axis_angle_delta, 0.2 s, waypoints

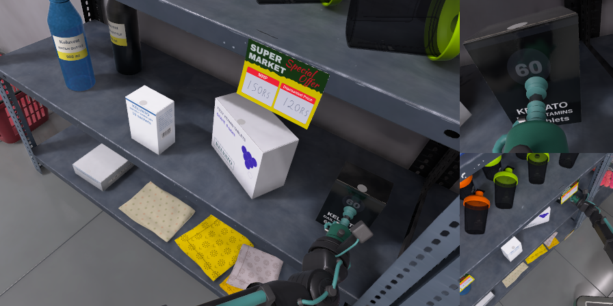R 836 368 80, 64 77 0, 77 -64 0, 0. Camera 501 29 612, 16 68 -72, 99 -13 10

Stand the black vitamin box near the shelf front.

position: -0.2 -0.3 1.1
